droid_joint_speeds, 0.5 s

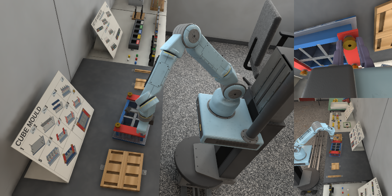R joints -1 46 42 105 -55 53 -122, 498 246 93, -1 1 -100, 15 99 0, 27. Torso joints 515. Base. Camera 511 857 928, -1 -70 -71, -99 -8 10

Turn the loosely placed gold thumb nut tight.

[-0.32, -0.14, -0.43, 0.04, 0.46, -0.23, 1.82, 1.00, 0.002, 0.000, 0.000, 0.000]
